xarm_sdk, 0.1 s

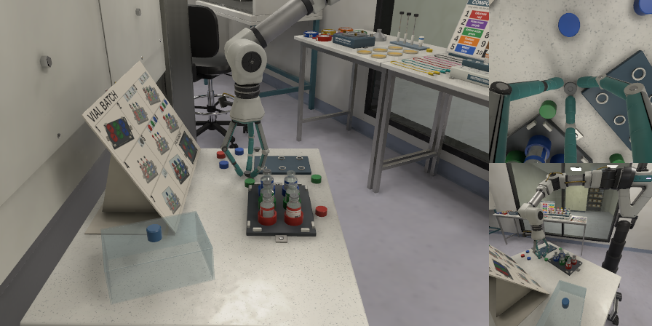R 401 -556 15, 0 0 -100, -100 -2 0, 23, tips 0 -18 199, 15 9 200, -16 9 200. Base. Camera 709 395 536, -27 -85 -45, -95 31 -1
arm.set_servo_cartesian([400.8, -556.0, 14.9, -179.7, 0.1, -88.8])
arm.set_gripper_position(111)
arm.move_thumb(0.0, -18.0, 199.3)
arm.move_index(15.3, 8.5, 199.8)
arm.move_middle(-15.5, 8.8, 199.6)
base.move(0.0, 0.0, 0.0)

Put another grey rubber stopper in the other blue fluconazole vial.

arm.set_servo_cartesian([400.7, -556.1, 14.9, -179.8, 0.1, -88.8])
arm.set_gripper_position(69)
arm.move_thumb(0.0, -13.0, 199.3)
arm.move_index(10.3, 5.5, 199.8)
arm.move_middle(-10.5, 6.8, 199.6)
base.move(0.0, -0.1, 0.0)
